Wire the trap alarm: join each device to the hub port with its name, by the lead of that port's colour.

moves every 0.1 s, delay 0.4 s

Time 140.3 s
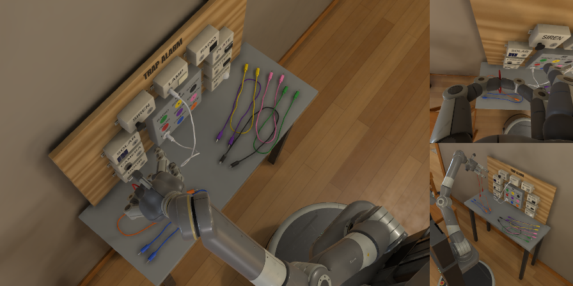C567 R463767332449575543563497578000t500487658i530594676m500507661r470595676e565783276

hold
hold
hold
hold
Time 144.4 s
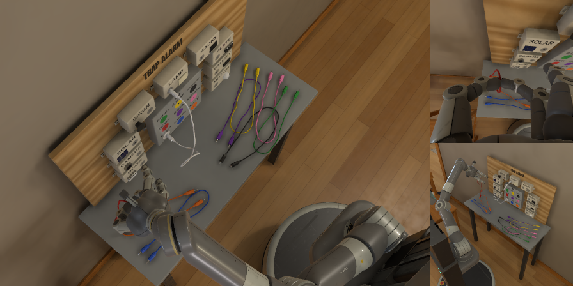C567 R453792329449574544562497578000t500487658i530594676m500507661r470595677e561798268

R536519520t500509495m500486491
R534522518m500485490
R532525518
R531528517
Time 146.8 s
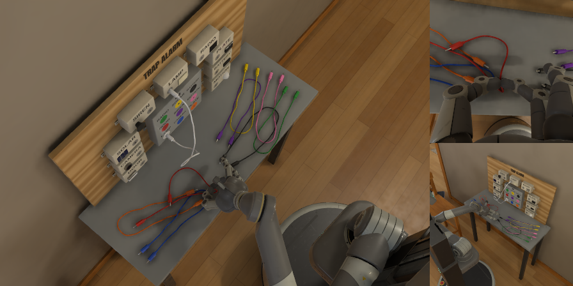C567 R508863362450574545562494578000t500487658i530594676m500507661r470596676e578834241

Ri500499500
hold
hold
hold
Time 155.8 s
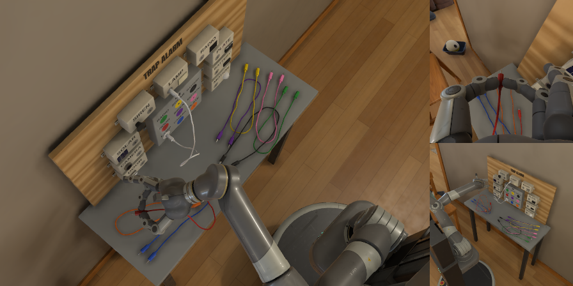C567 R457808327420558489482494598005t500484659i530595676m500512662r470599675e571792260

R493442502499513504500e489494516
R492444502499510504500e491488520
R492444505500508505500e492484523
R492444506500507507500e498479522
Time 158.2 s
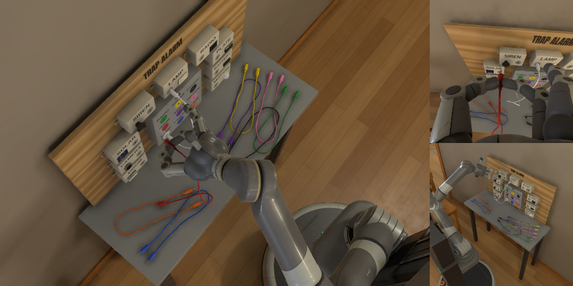C567 R482760358432553551560500580005t500484659i530595676m500512662r470595676e579780262

R506553522t500517489i500498501m500473480r500498501
R500551526t500513492i500496502m500477485r500496502
R494550529t500510493m500482488
R490548531t500512492i500499500m500479486r500499500
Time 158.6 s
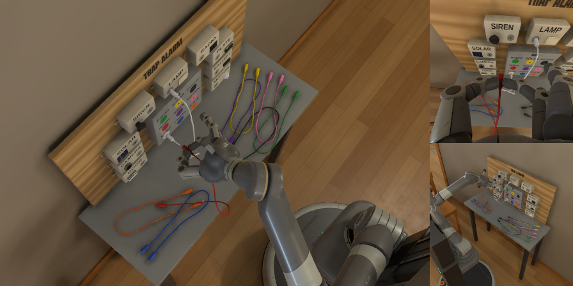C567 R491784364436558551562500578005t500484659i530595676m500512662r470595676e580788254

R485544533t500514491i500502499m500477484r500502499e474514517
R482541535501500501500t500516490m500474482e472514521
R480537534t500518488i500502499m500471479r500502499e476507523
R479533530501500501500t500520487m500469477e478507523
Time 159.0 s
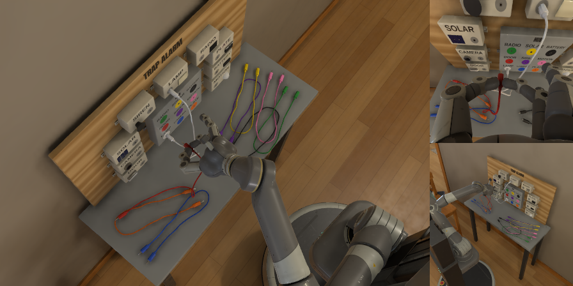C567 R491806376437559551563500578005t500484659i530591678m500512662r470591678e576793255

R482526523
R487520515i500501500r500501500
R493510507m500468476
Rt500519487m500469477
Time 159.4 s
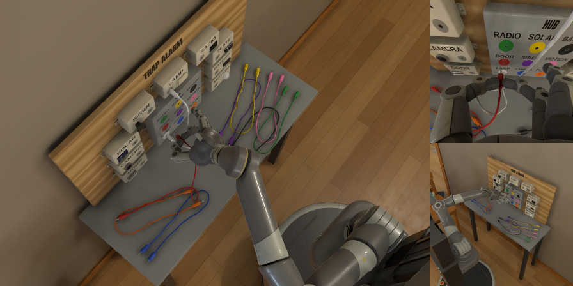C567 R482824391437558551563500578005t500484659i530593677m500512662r470593677e565797264

Rt500516490i500497501m500474482r500497501
Rt500513492i500494502m500479486r500495502
Rt500511493i500496501m500482489r500496501
Ri500500501r500499500
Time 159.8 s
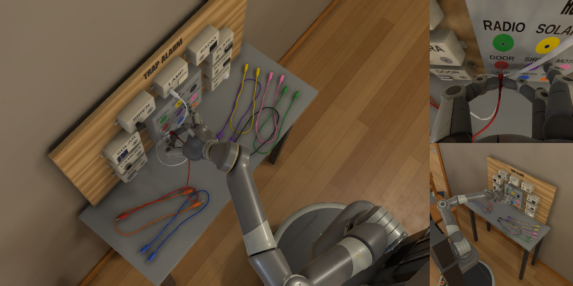C567 R478831396436558551563500578005t500484659i530595676m500512662r470595676e559801270

Ri500513494r500514493
Rt500511494i500518491r500518491
Ri500517490r500517491
Ri500517489r500517489
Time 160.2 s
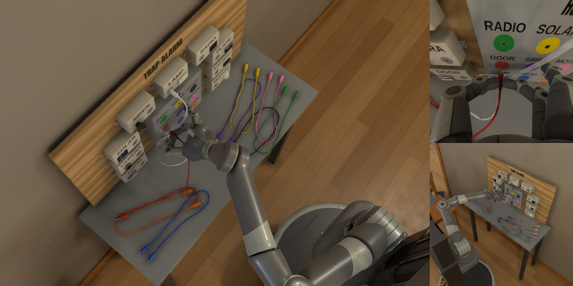C567 R478831396436557552563500578005t500484659i530590678m500512662r470590678e559801270

Ri500516488r500516489
Ri500513490r500513490
Ri500509493r500509492
Ri500505496
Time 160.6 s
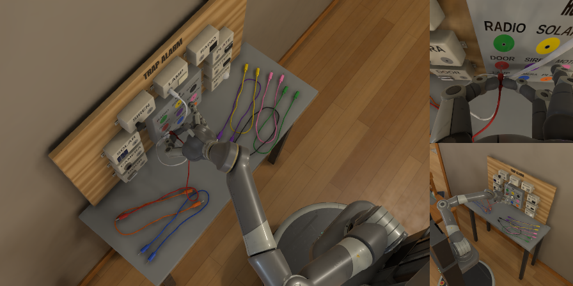C567 R478831396436557552563500578005t500484659i530609669m500512662r470608669e559801270

hold
hold
R500500502500500501500
R499499503
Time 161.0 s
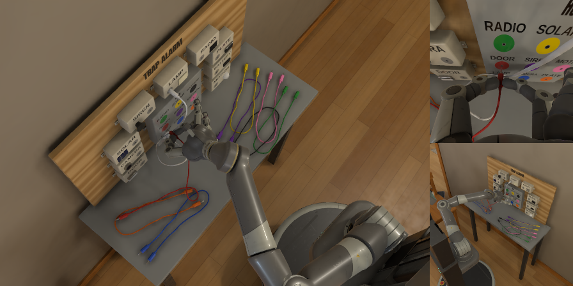C567 R478831396436557552563500578005t500484659i530625657m500512662r470624657e559801270

R498499503
R497499503
R496500503
R496500503
R496500503
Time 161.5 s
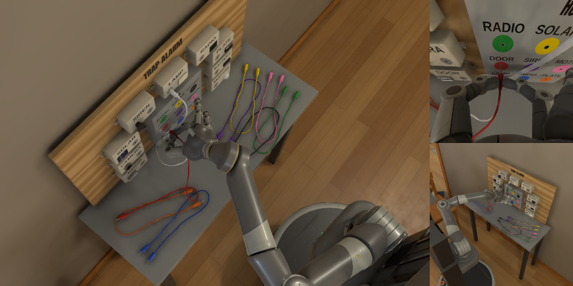C567 R477831397436557552563500578005t500484659i530625656m500512662r470626655e558801270

R496500504
R496500504
R496500504
R497500503
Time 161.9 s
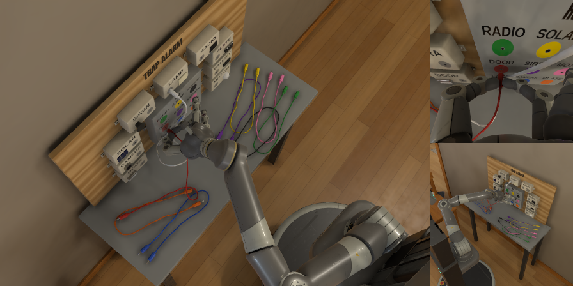C567 R476831398436557552563500578005t500484659i530625656m500512662r470626655e557801271

hold
R498500501
hold
hold
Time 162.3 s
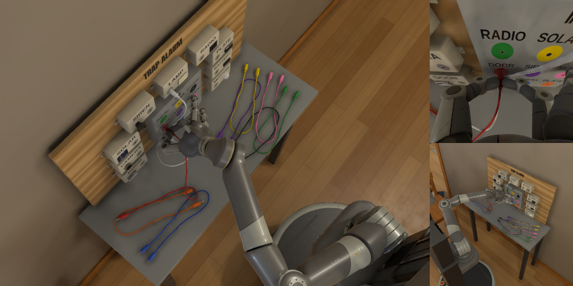C567 R474831399436557552563500578005t500484659i530625656m500512662r470626655e556801273

R499500500t500500498i500499501m500503498r500499502
Rt500492498m500511497
R500500500t500491498m500512497
Rt500493499m500509499
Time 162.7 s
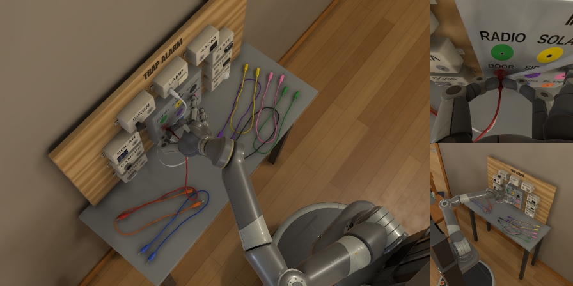C567 R474831400436557552563500578005t500484659i530625656m500512662r470626655e556801273

R501500499t500498500m500502501
R501500499
R504500497501500500500
R506501496501500501500
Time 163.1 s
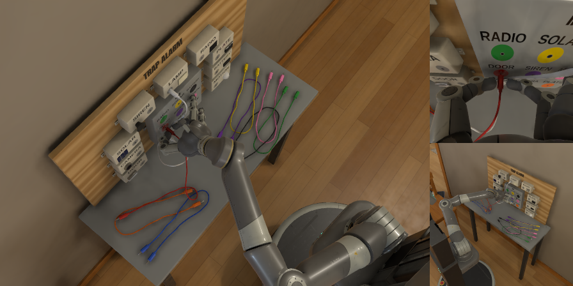C567 R474831400436557552563500578021t500477657i530625657m500521659r470625657e556801273

R508503494503500504500m500499500
R508505493505500507500
R506507493508500509500
R504508497509500510500
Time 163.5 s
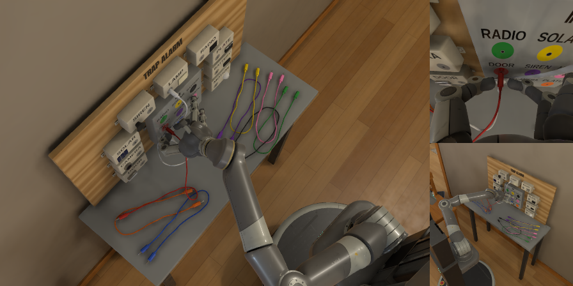C567 R475831399436556552563500578022t500477657i530625657m500522660r470625657e557801272

R502505499506500507500
hold
hold
hold
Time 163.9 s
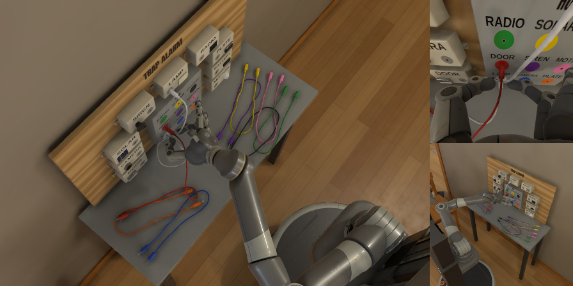C567 R478833396430544556563500578021t500477657i530625657m500521660r470625657e559809265

R500501500
hold
hold
hold
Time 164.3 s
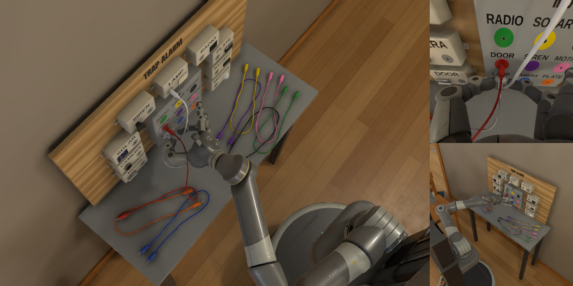C567 R478834396428539558563500578021t500477657i530625657m500521660r470625657e559816263

Rt500505500m500495500
hold
R501500500m500495500
Rt500503500m500495500
Rt500503500m500495500
Rt500503500m500495500
Rt500504500m500495500
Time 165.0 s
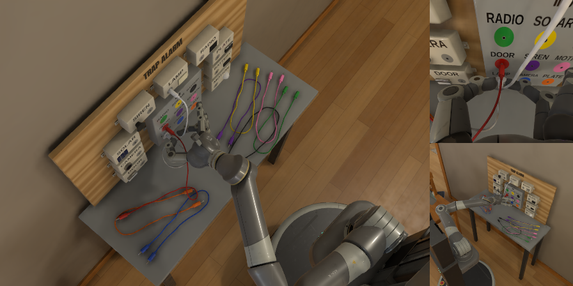C567 R478834396428539558563500578013t500480657i530625657m500517660r470625657e558816263

Rt500504500m500495500
R498500502t500504500m500495500
R496499503t500505500m500495500
R494499505t500500499m500499500
